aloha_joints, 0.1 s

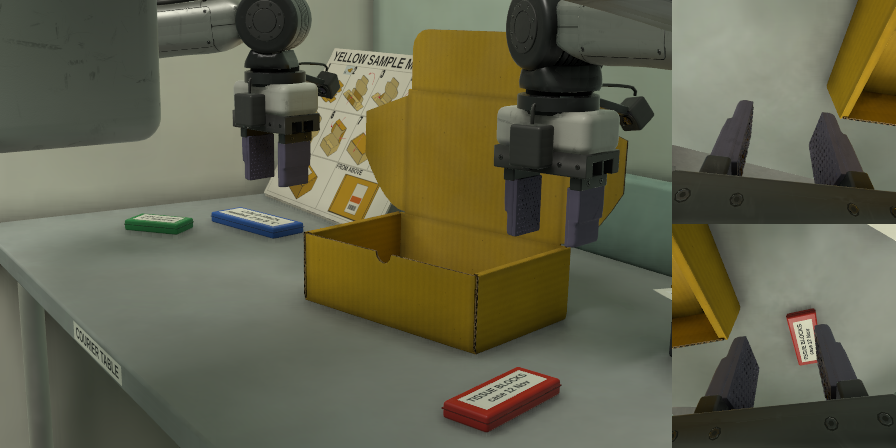R joints 76 23 -88 97 77 -89 65, 504 -47 138, 0 -1 -100, 16 -99 1, 50. L joints 46 60 -53 115 71 -96 56, 446 329 137, 0 0 -100, 15 -99 0, 50. Torso joints 357. Base. Camera -137 -636 336, 55 80 -23, 82 -57 0
[0.807, 1.053, -0.925, 2.013, 1.232, -1.676, 0.973, 0.53, 1.322, 0.396, -1.534, 1.694, 1.337, -1.549, 1.137, 0.53, 0.357, 0.000, 0.000, 0.000]

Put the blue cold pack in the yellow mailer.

[0.802, 1.078, -0.930, 1.970, 1.234, -1.640, 0.811, 0.96, 1.303, 0.438, -1.541, 1.783, 1.318, -1.550, 1.177, 0.86, 0.357, 0.000, 0.000, 0.000]
